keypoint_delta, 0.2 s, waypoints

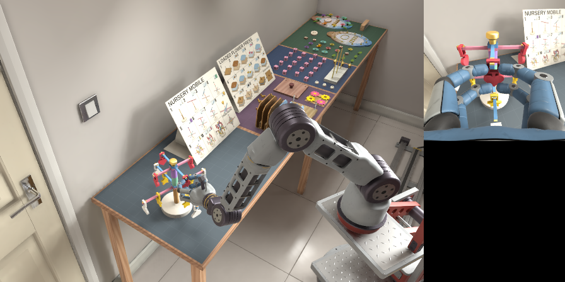R -92 1053 1002, -57 24 78, 81 -1 59, 15, tips 18 -17 131, 18 14 131, -18 11 130, -18 -11 130. Base. Camera 2047, 0 64 76, 100 0 0

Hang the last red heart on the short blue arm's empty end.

R500500500496500497504500503t500499500i500501500m500501500r500499500 B500500500
